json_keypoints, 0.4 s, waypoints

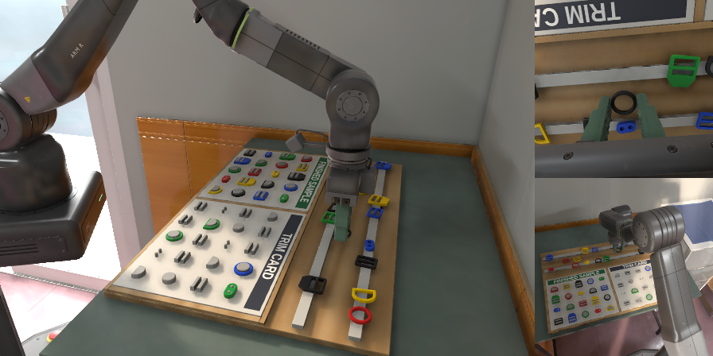R 644 -261 47, 0 0 -100, 43 90 0, 29. Camera 430 -854 439, 13 89 -43, 99 -15 -2
{"arm": {"points": [644.1, -260.7, 167.4, 633.0, -283.2, 47.5, 654.3, -238.8, 47.3]}}

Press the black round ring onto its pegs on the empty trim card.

{"arm": {"points": [504.9, -285.2, 183.0, 495.3, -304.5, 63.1, 513.5, -266.7, 63.0]}}
